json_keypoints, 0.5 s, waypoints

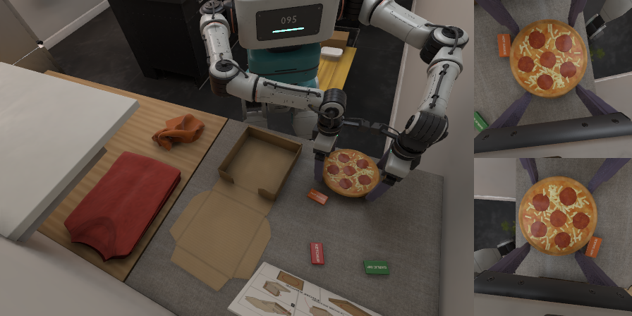R 483 92 37, 4 8 -100, 85 -52 0, 117. L 566 230 39, -4 -9 -100, -86 51 -1, 116. Base. Camera 961 -132 770, -58 -8 -81, 2 99 -11
{"right": {"points": [477.4, 82.9, 156.4, 424.2, 127.5, 37.1, 540.9, 56.6, 36.7]}, "left": {"points": [571.6, 240.3, 158.1, 507.9, 264.9, 38.3, 624.7, 195.1, 39.1]}, "base": [0.0, 0.0, 0.000]}

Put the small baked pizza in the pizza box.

{"right": {"points": [478.1, 85.2, 197.3, 425.8, 130.8, 78.1, 542.3, 60.3, 77.8]}, "left": {"points": [570.6, 237.7, 198.7, 506.5, 261.5, 79.0, 622.7, 191.5, 79.8]}, "base": [0.0, -0.1, 0.000]}
